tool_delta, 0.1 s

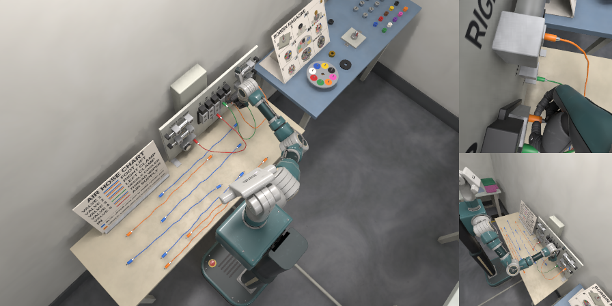R 65 1524 913, -69 72 -6, 63 64 44, 0, tips 15 36 106, 18 58 108, 6 45 63, -10 43 56, -22 41 51. Base. Camera 1702, 4 92 39, 100 -4 0

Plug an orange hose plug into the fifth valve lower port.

R504499501500500499499t503510495i502491495m500500500r500500500l501500500 B500500500
